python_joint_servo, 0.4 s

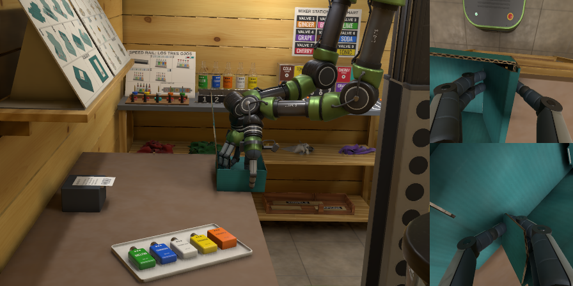R joints -21 6 74 -13 -95 -26, 487 -81 816, 30 21 -93, 60 72 35, 0, tips 0 1 141, 12 15 148, -12 12 147. L joints -26 1 82 -34 -100 -66, 421 111 835, -1 -5 -100, 2 100 -5, 42, tips 0 25 145, 12 -34 147, -12 -34 147. Torso joints 771. Base. Camera 629 1788 1422, -5 -96 -27, -100 4 3
right.servo_j([-0.361, 0.108, 1.291, -0.232, -1.661, -0.454])
right.gripper.move(0.000)
right.move_thumb(0.000, 0.001, 0.141)
right.move_index(0.012, 0.015, 0.148)
right.move_middle(-0.012, 0.012, 0.147)
left.servo_j([-0.462, 0.024, 1.428, -0.587, -1.740, -1.144])
left.gripper.move(0.042)
left.move_thumb(0.000, 0.025, 0.145)
left.move_index(0.012, -0.034, 0.147)
left.move_middle(-0.012, -0.034, 0.147)
torso.move(0.771)
base.move(0.000, 0.000, 0.000)

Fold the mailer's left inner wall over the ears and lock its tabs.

right.servo_j([-0.361, 0.123, 1.243, -0.236, -1.652, -0.452])
right.move_thumb(0.000, 0.025, 0.125)
right.move_index(0.012, -0.016, 0.132)
right.move_middle(-0.012, -0.016, 0.132)
left.servo_j([-0.450, 0.023, 1.425, -0.604, -1.732, -1.157])
left.gripper.move(0.036)
left.move_thumb(0.000, 0.018, 0.145)
left.move_index(0.012, -0.034, 0.146)
left.move_middle(-0.012, -0.033, 0.147)
torso.move(0.770)
